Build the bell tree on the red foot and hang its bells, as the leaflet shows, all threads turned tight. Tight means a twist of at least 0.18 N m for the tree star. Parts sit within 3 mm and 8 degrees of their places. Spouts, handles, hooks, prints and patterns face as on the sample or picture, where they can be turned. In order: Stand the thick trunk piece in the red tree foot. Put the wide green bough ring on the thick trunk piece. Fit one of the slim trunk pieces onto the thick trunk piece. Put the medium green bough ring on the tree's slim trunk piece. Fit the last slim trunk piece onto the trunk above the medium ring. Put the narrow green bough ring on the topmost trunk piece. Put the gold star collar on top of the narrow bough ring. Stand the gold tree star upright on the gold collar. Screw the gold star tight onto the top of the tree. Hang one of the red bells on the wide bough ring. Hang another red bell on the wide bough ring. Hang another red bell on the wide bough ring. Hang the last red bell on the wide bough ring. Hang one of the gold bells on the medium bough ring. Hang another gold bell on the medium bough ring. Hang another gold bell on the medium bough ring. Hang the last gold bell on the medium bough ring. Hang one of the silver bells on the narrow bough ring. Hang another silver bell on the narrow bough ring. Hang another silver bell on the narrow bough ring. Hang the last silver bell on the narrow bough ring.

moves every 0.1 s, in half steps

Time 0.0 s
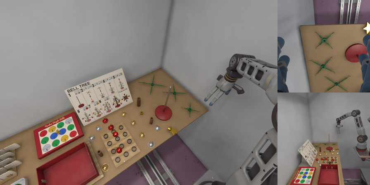C551 R616661373500600500417500445126t518426647i518574647m482574647r482426647e598568286

hold
R500496500
R500488498e502488499
R500474498e505474497
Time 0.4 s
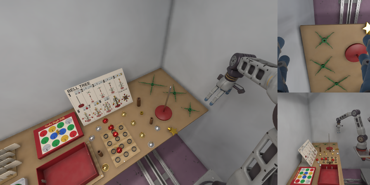C551 R616659373500600499417500445126t518426647i518574647m482574647r482426647e598568285

R502462499e507464496
R500452498e507462496
R500448498e508460494
R500450498e508460494
